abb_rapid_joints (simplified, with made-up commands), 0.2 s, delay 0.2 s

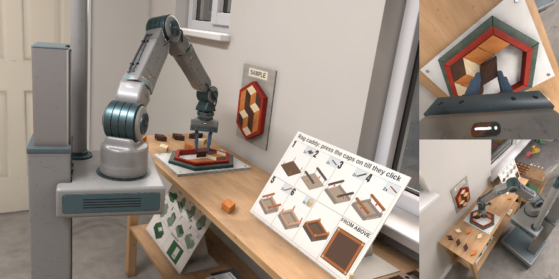R joints -63 42 -22 101 18 45 139, 408 373 71, -2 -6 -100, -96 29 1, 38. Torso joints 481. Base. Camera -51 -1260 585, 28 92 -27, 96 -26 9
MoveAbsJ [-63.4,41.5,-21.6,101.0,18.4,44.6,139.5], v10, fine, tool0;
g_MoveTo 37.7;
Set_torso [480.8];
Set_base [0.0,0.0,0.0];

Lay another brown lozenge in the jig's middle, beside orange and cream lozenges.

MoveAbsJ [-63.3,42.2,-21.5,100.7,18.8,44.3,139.8], v20, fine, tool0;
g_MoveTo 29.0;
